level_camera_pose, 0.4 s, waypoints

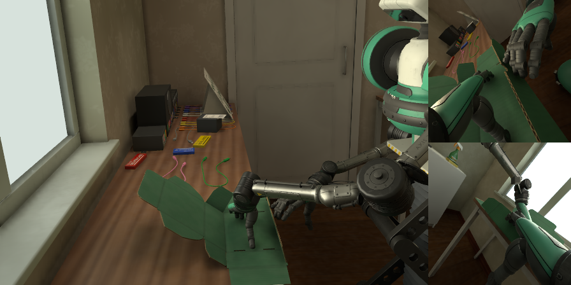R 210 617 1113, -38 84 -38, -61 -53 -58, 96, tips 15 -36 106, 21 130 107, 5 130 108, -9 128 106, -30 124 84. L 71 614 1079, 0 100 2, 4 2 -100, 96, tips 13 36 106, 21 -130 107, 2 -129 109, -13 -131 105, -31 -125 83. Base. Camera 1371, -1 30 96, 100 5 0
R552654528462584462439447442096t500500500i500500500m500500500r500500500l500500500 L518653520500600502504502400096t500500500i500500500m500500500r500500500l500500500 B500500500

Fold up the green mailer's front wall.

R549654529465588467434452442096t500499500r495506497l499502498 L519656519501600500504500400096t506497503i500501500m505507505r500501501l500500501
